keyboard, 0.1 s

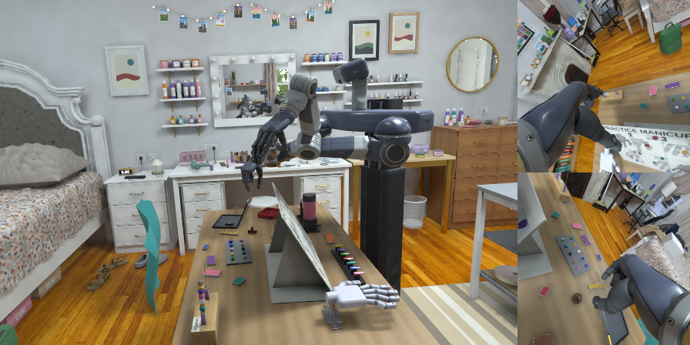R -41 379 1451, 0 100 0, -77 0 -64, 25, tips 15 19 124, 15 73 125, 6 44 74, -10 40 66, -21 39 59. L 33 179 1040, 0 100 0, 87 0 50, 96, tips 15 12 123, 21 -106 124, 4 -106 125, -13 -107 122, -28 -104 102. Base. Camera 595, -1 21 98, 100 5 0

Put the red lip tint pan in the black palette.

R> d11 f22 s9 q1 z2
